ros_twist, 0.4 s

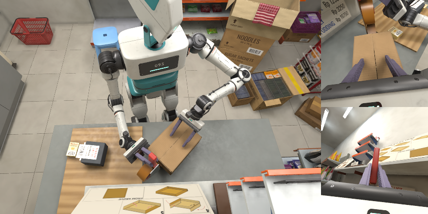R 563 -154 274, 66 42 62, 50 -86 6, 22. L 459 18 122, 34 -56 -76, -86 -50 -1, 79. Base. Camera 733 -180 1124, -44 14 -89, 29 96 1

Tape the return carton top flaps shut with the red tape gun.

right_twist: {linear: {x: -0.027, y: 0.047, z: 0.014}, angular: {x: -0.01, y: 0.01, z: 0.00}}
right_gripper: {position: 0.000}
left_twist: {linear: {x: 0.000, y: 0.000, z: 0.000}, angular: {x: 0.00, y: 0.00, z: 0.00}}
left_gripper: {position: 0.080}
cmd_vel: {linear: {x: 0.000, y: 0.000}, angular: {z: 0.000}}
